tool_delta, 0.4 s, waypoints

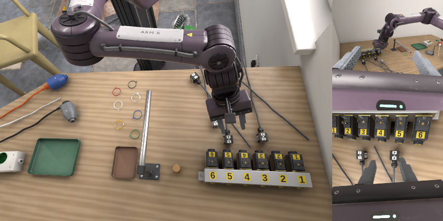R 124 590 185, 23 91 -35, -97 19 -13, 48. L 271 329 590, -50 7 -86, -87 -1 50, 110. Camera 693, -13 91 39, 99 14 0

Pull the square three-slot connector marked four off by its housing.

R501496491504498500500 L499499500
